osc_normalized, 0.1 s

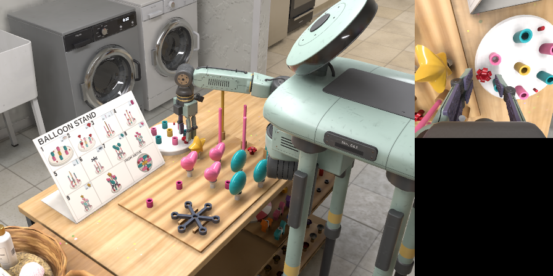R 743 -147 73, 1 0 -100, 98 -18 1, 46. Base. Camera -307 1050 1068, 52 -66 -54, -79 -62 -1

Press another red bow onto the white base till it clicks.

[-0.045, 0.018, 0.115, 0.000, -0.004, -0.022, 0.23, 0.000, 0.000, 0.000]
